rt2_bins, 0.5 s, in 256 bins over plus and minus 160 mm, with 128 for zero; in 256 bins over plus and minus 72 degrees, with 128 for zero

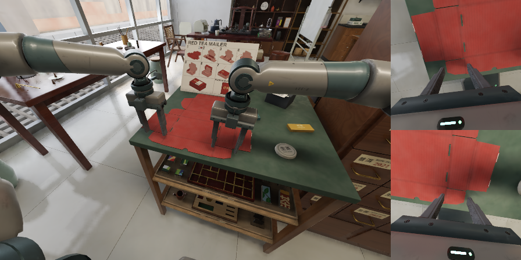R 521 -4 37, 1 5 -100, -9 -99 -5, 72. L 548 278 38, -1 -6 -100, -9 -99 6, 71. Base. Head 13 41. Camera 138 20 432, 74 17 -65, 22 -98 0

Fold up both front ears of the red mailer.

0 129 129 112 128 128 128 111 129 129 113 128 128 128 113 128 128 128 128 128
